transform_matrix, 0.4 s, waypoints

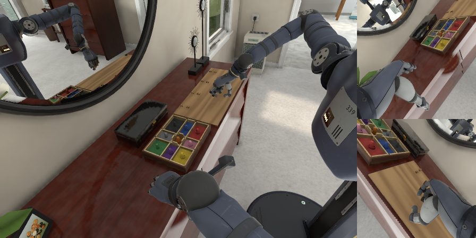R 432 -418 841, 1 1 -100, 100 6 1, 18, tips 17 24 107, 17 70 108, 6 43 74, -10 40 66, -21 39 59. L 539 226 951, 0 0 -100, -77 64 0, 96, tips 15 12 123, 21 -106 124, 4 -106 125, -13 -107 122, -28 -104 102. Base. Camera 443 475 1461, 19 -73 -65, -98 -18 -9
right matrix: -0.056 0.998 0.007 0.432 0.998 0.056 0.007 -0.418 0.007 0.007 -1.000 0.841; gripper: 0.018; thumb: 0.017 0.024 0.107; index: 0.017 0.070 0.108; middle: 0.006 0.043 0.074; ring: -0.010 0.040 0.066; little: -0.021 0.039 0.059
left matrix: -0.639 -0.769 0.001 0.539 -0.769 0.639 0.002 0.226 -0.003 0.000 -1.000 0.951; gripper: 0.096; thumb: 0.015 0.012 0.123; index: 0.021 -0.106 0.124; middle: 0.004 -0.106 0.125; ring: -0.013 -0.107 0.122; little: -0.028 -0.104 0.102
base: 0.000 0.000 0.000

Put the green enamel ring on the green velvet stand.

right matrix: 0.189 0.982 0.011 0.379 0.982 -0.189 0.007 -0.560 0.009 0.009 -1.000 0.834; thumb: 0.016 0.023 0.107; middle: 0.006 0.044 0.074
left matrix: -0.639 -0.769 0.002 0.539 -0.769 0.639 0.003 0.226 -0.003 0.001 -1.000 0.951
